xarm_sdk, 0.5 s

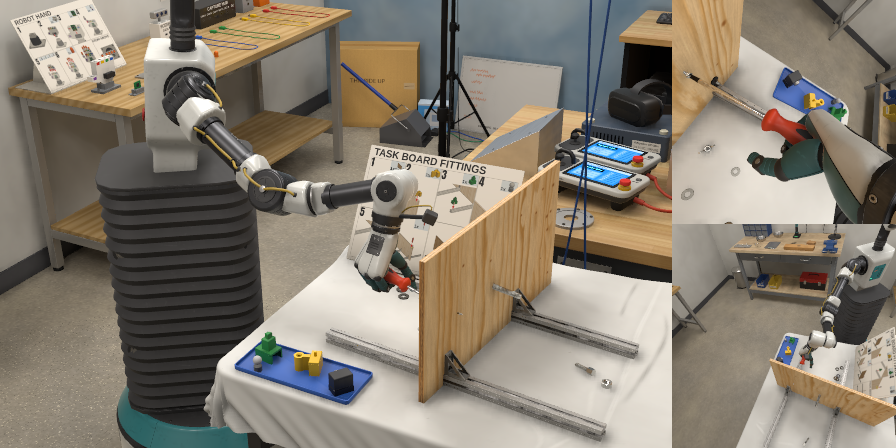R 440 -647 872, 26 24 -93, -68 -64 -35, 0, tips 53 18 120, 18 27 90, 5 35 68, -9 35 63, -24 37 53. Base. Camera 180 -2319 1853, 8 90 -44, 99 -11 -3
arm.set_servo_cartesian([440.2, -646.7, 872.4, -159.2, -0.2, -47.1])
arm.set_gripper_position(0)
arm.move_thumb(52.7, 18.3, 120.0)
arm.move_index(17.9, 26.6, 90.0)
arm.move_middle(5.4, 34.6, 68.3)
arm.move_ring(-9.3, 34.6, 62.5)
arm.move_little(-24.3, 36.9, 52.7)
base.move(0.0, 0.0, 0.0)

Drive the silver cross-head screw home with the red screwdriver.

arm.set_servo_cartesian([452.3, -638.9, 881.0, -141.6, 2.6, -51.7])
arm.set_gripper_position(4)
arm.move_thumb(52.2, 17.9, 120.2)
arm.move_index(17.8, 26.3, 90.3)
arm.move_middle(5.8, 36.2, 64.8)
arm.move_ring(-10.3, 37.2, 57.1)
arm.move_little(-22.6, 37.8, 53.1)
